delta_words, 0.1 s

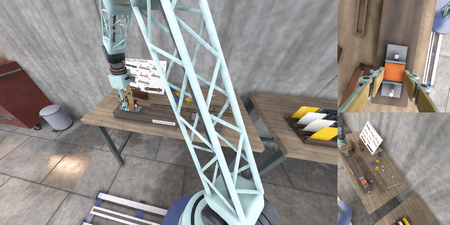R -287 499 643, 0 100 0, -19 0 -98, 57. Base. Head -20 42. Camera 597, 0 66 75, 100 0 0

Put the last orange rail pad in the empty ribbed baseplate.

R down 1 open 12 B500500500
